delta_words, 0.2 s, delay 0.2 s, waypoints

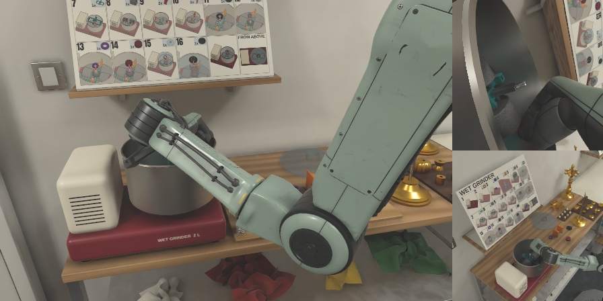R -61 374 748, 51 81 29, -15 -25 96, 0, tips 20 42 149, 22 69 150, 8 54 76, -14 52 68. Base. Camera 562, -1 43 90, 100 3 0

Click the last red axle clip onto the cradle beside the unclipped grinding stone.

R left 2 down 4 away 6 tipnear 7 tipright 2 close 1t503519494i503482493m500499500r500500500 B500500500
